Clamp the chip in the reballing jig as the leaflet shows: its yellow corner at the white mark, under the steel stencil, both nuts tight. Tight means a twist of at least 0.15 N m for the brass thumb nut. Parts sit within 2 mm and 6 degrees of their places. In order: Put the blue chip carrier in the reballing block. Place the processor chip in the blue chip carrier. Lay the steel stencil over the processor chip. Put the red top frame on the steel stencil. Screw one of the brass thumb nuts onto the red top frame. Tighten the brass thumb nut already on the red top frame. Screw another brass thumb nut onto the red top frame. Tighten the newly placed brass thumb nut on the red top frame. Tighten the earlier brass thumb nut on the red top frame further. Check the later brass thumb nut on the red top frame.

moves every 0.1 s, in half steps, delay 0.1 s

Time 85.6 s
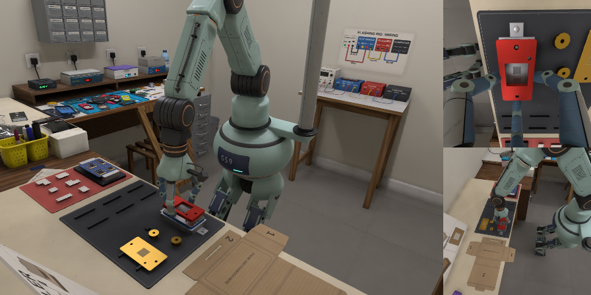C524 R476618415502600499408502461057t500462646i533518646m471516646e498489466

R500506500
R500506500
hold
hold
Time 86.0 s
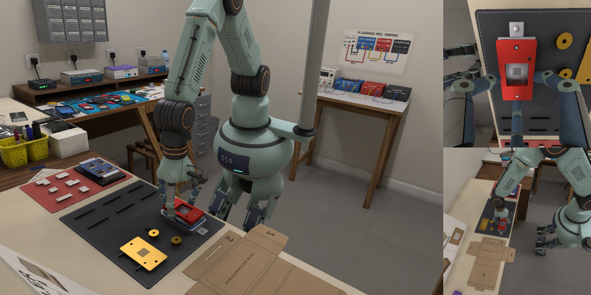C524 R476619415502600499408502460057t500462646i533518646m471516646e498489465

hold
R500502500
R500504500
R500506500
R500508500
R500508500
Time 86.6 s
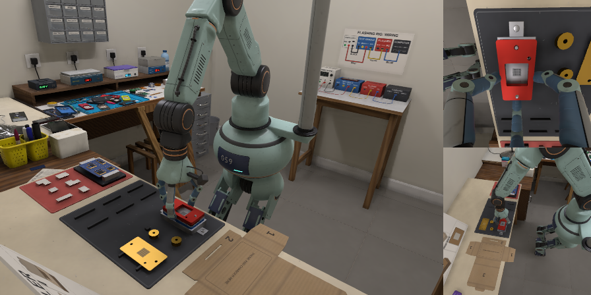C524 R476620415502600499408501460057t500462646i533518646m471516646e497490465

R500506500
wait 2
Rt500506499i495494499m502498500
Rt500499500i499500500m500500501
Rt500498500i502501500m498501500
Rt500496500i504502500m497502500
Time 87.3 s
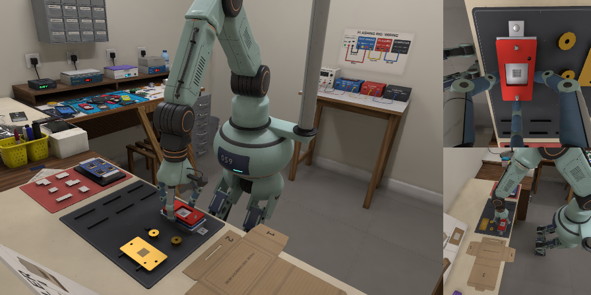C524 R476621415502600499408501460059t500461646i533519646m470517647e497491465

Rt500490500i509505500m489507500
Rt500490500i509505500m489507500
Rt500495500i505503500
hold
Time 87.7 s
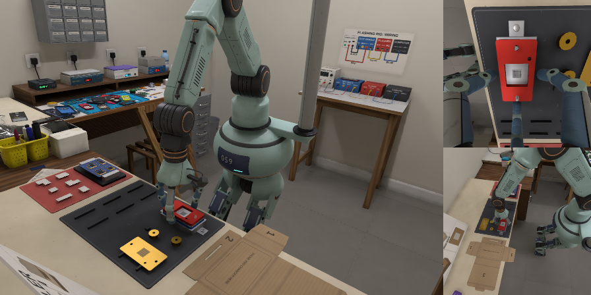C524 R476621415502600499408502460079t500451646i542523646m460523647e497491464

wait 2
R500498500
R500494500
R500486500
R500478500
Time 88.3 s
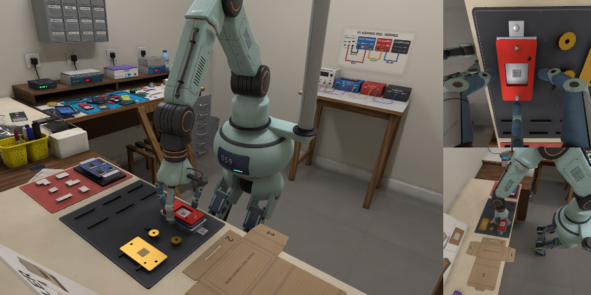C524 R476621415502600499408501460081t500451647i542524646m458524646e497490465

R501476498
R500474496501500503500
R501474491502498504500
R502480485
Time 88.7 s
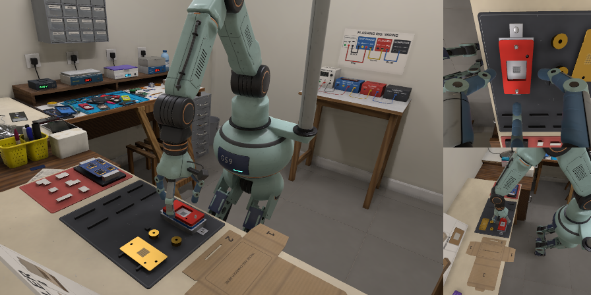C524 R476616414501600499408501460081t500451647i542524646m458524646e499488467

R502486482
R503490480
R502494485
hold
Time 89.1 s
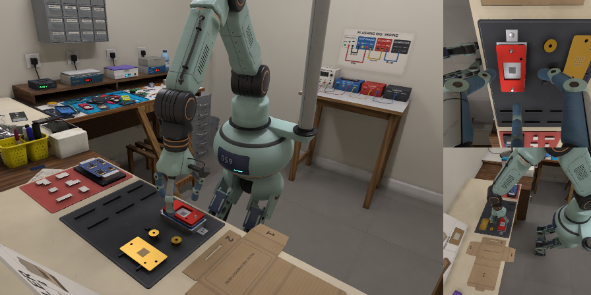C524 R477612411500600500408500460081t500451647i542524646m458524646e500487467

hold
hold
R501500498500496500500t500512500i489494500m510494500
R501500494500488500500
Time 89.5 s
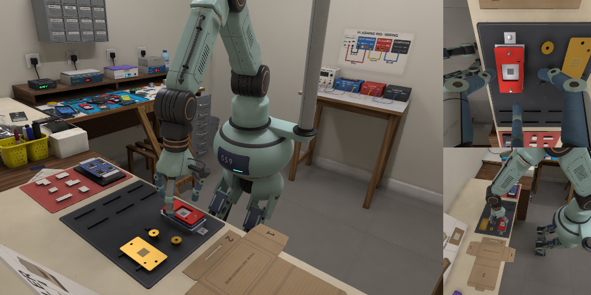C524 R477612410500600500409500459080t500452647i542524646m458524646e500488466

R501502491500480500500t500512500i489494500m510494500
R501502487500474500500t500511500i490495500m510494500
R503502483500470500500t500503499i497498499m504498499
R502502482500466500500t500507498i492495498m508495498
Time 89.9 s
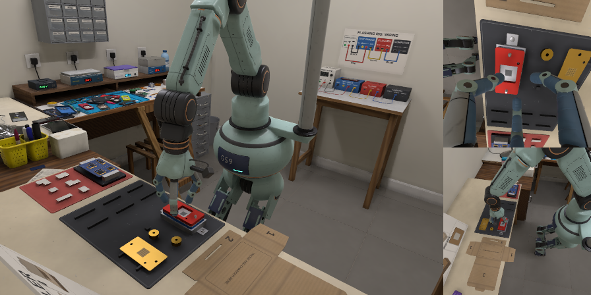C524 R477612407500600500416500445049t500468647i528516646m471516647e500489465

R502502482500464500500t500501500i499499500m501500500
R501500479498464499500t500505499i495497499m505497499
R503500480498462499500t500500501i500500501m501500501
R503500480500462500500t500502500i496498500m504498500
